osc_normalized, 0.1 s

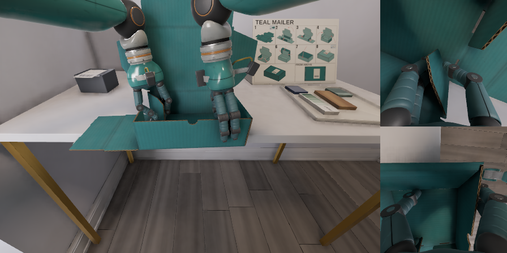R 505 -80 41, -8 -18 -98, -99 -9 10, 90, tips 0 -54 146, 12 52 146, -12 52 147. L 583 98 20, -7 -16 -98, -38 92 -12, 0, tips 0 5 144, 12 -14 148, -12 -5 146. Base. Head 0 34. Camera 193 0 242, 83 0 -56, 0 -100 0

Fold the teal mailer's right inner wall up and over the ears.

[0.001, -0.046, 0.007, -0.016, 0.011, -0.087, -0.40, 0.000, 0.000, 0.000, 0.000, 0.000, 0.000, 0.000, 0.000, 0.000, 0.000, 0.000, 0.000, 0.000, 0.000, 0.000, 1.00, 0.000, 0.000, 0.000, 0.000, 0.000, 0.000, 0.000, 0.000, 0.000, 0.000, 0.000, 0.000, 0.000, 0.000]
